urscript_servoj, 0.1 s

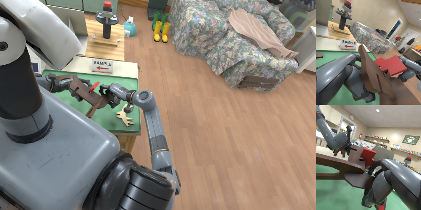R joints 27 15 -41 75 -89 53 124, 452 149 112, -21 48 -85, 25 87 42, 20, tips 15 20 108, 26 73 108, 6 40 68, -13 38 63. L joints -30 62 -20 114 -27 9 145, 420 225 112, 20 -87 -46, -94 -29 15, 19, tips 16 -20 107, 26 -74 108, 6 -37 71, -13 -36 65. Torso joints 707. Base. Camera -33 -210 872, 63 14 -77, 48 -84 24
servoj([0.4676, 0.2690, -0.7104, 1.3047, -1.5581, 0.9212, 2.1574]) # right
rq_move(201) # right
set_thumb([0.015, 0.020, 0.108]) # right
set_index([0.026, 0.073, 0.108]) # right
set_middle([0.006, 0.040, 0.068]) # right
set_ring([-0.013, 0.038, 0.063]) # right
servoj([-0.5171, 1.0886, -0.3563, 1.9916, -0.4722, 0.1509, 2.5290]) # left
rq_move(204) # left
set_thumb([0.016, -0.020, 0.107]) # left
set_index([0.026, -0.074, 0.108]) # left
set_middle([0.006, -0.037, 0.071]) # left
set_ring([-0.013, -0.036, 0.065]) # left
set_torso([0.707])
set_base([0.000, 0.000, 0.0000])

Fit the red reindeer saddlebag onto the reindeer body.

servoj([0.4679, 0.2690, -0.7100, 1.3044, -1.5570, 0.9219, 2.1582]) # right
rq_move(240) # right
set_thumb([0.019, 0.036, 0.103]) # right
set_index([0.025, 0.057, 0.102]) # right
set_middle([0.006, 0.040, 0.069]) # right
servoj([-0.5552, 1.0768, -0.3412, 2.0124, -0.4781, 0.1512, 2.5118]) # left
rq_move(244) # left
set_thumb([0.019, -0.036, 0.103]) # left
set_index([0.025, -0.058, 0.102]) # left
set_middle([0.006, -0.038, 0.070]) # left
set_ring([-0.013, -0.036, 0.064]) # left
set_base([0.000, 0.000, 0.0001])
